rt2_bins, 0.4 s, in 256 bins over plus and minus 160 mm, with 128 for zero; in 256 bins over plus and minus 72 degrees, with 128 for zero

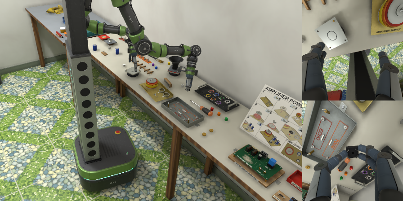R 514 -322 132, 0 0 -100, 57 82 0, 24, tips 0 -20 145, 12 20 146, -12 20 146. L 274 79 130, 1 0 -100, -10 -100 0, 126, tips 0 75 146, 12 -74 147, -12 -74 147. Base. Camera -311 -1638 1101, 32 75 -58, 93 -37 4

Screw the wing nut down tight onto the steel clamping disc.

0 128 129 128 128 128 128 236 128 128 128 128 128 128 128 128 128 128 129 128 128 128 128 0 128 128 128 128 128 128 128 128 128 94 188 112
